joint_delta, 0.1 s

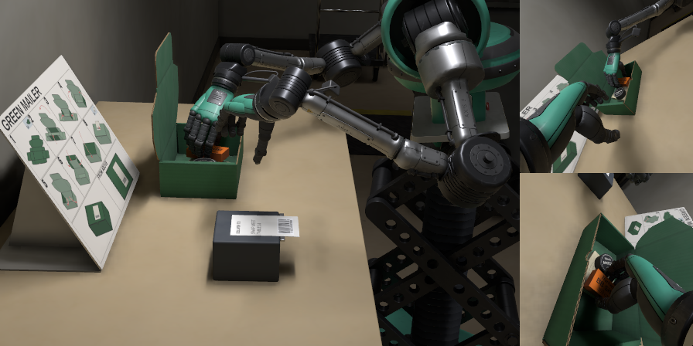R joints 52 9 -53 87 49 -68 -34, 503 112 828, 22 -1 -98, 10 100 1, 37, tips 16 18 125, 21 70 125, 4 70 125, -12 69 121, -27 67 109. L joints -21 42 41 128 96 -73 -44, 374 315 931, 23 -25 -94, -63 70 -34, 67, tips 15 -6 124, 21 -87 126, 4 -87 126, -13 -88 122, -27 -90 109. Torso joints 231. Base. Camera 85 1658 1446, 18 -90 -39, -98 -20 2

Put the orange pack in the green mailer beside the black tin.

R491501496492496515492485t500518496i500490498m500496498r500499500l500500500 L500500500500500500500499t500500500i500500500m500500500r500500500l500500500
